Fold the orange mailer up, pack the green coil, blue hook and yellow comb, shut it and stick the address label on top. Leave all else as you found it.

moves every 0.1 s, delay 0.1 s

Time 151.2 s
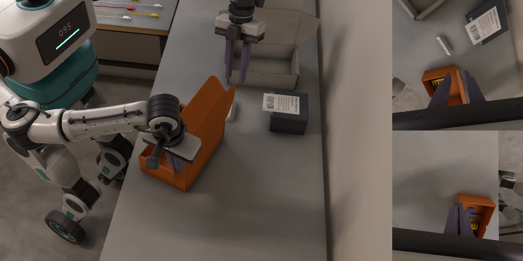C552 R495716394508598516412499548002e417667389 L534712468493597478587495450034e496665542

L492513479509498503500
L490507478503499500466
L494503488
hold
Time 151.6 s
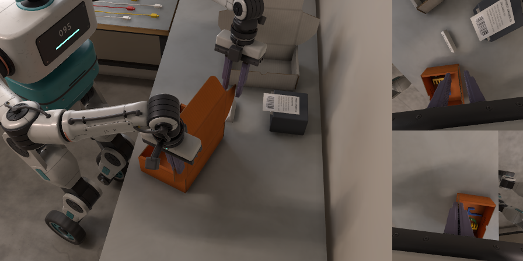C552 R495716394508598516412499548002e417667389 L531716460490599486588502452034e494666530

hold
L500500499
hold
hold
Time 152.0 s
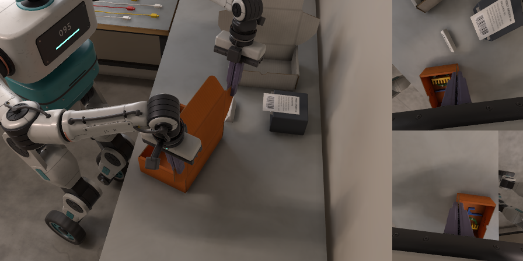C552 R495716394508598516412499548002e417667389 L531716460491599486588501452002e494666529

hold
R495500505499519500500e487496489 L493499502500481500500
R490500510499539501500e475495481 L486499503500461500500
R488500514499545501500e480494485 L482499502500455500500
R491500515500545501500e485493491 L483499500500455500500
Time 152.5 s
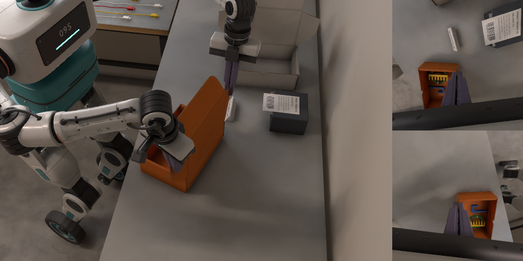C552 R492716397513598511436500577002e408665383 L527716461497599483599501488002e495664539

R494500516500545500500 L483500497500454499500
R495501518499546500500 L483500495499454499500e497488505
R497501519499546498500 L484500493498455498500e496486498
R498502518499544497500 L485501491497456497500e496489493
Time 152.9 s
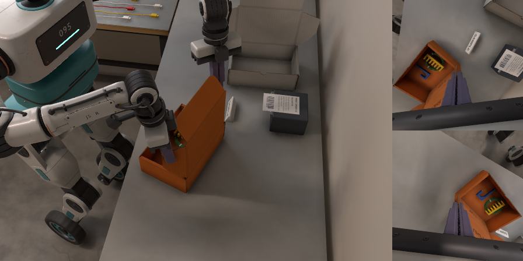C552 R489716403519598501492501600002e406663381 L520716460509598485588500547002e495661542

R498504517499541493500 L484503491494458494500e496489496
R496507516497536488500 L485506494491464490500e496489501
R491510513493522482500 L485510501488478484500
R486515509489509478500 L485514508487491479500
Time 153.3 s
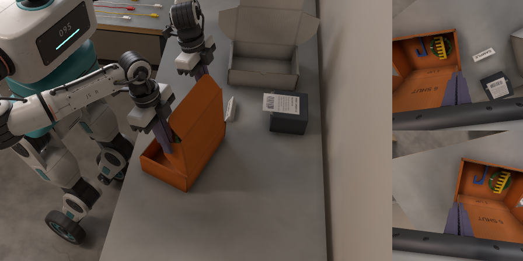C552 R488718411530594482555498584002e404658382 L512719456531594485541501591002e493656543

R483518507487501477500 L485517511487499476500
R483521505485498478500 L487519511489502475500
R486521502486497481500 L490519509491503477500
R490519501487497484500 L493516507493503480518
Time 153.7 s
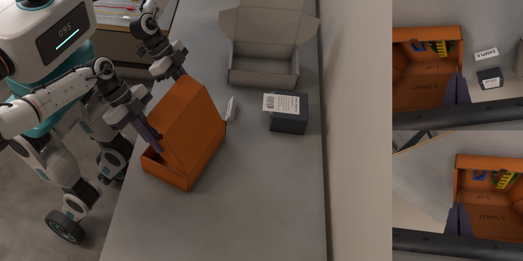C552 R481726415561571465553496585002e399662377 L506726460562572467543504590002e494658548

R494511500492498491500e508507503 L497509504496502488500
Re504500503
R500501499 L500500500
hold
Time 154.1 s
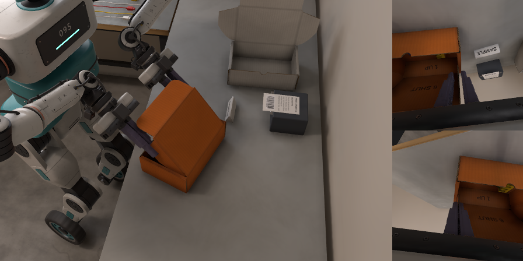C552 R479729416570560461550498587002e401664378 L504730462570560462546502589020e495661546

hold
L499499501
L491493505501499500500e497491496
L483486509501497499500
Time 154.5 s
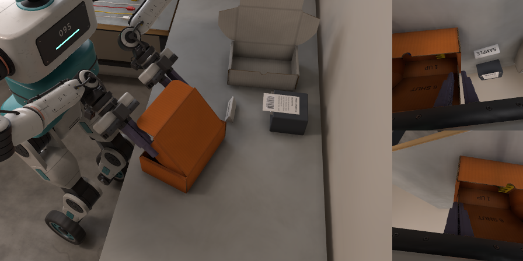C552 R479729416570560461550498587002e401664378 L504729462570560463546502589020e495659545

L481484509502497499500
L485486512504497500500
L500489525513496504500
L513490534521499507500
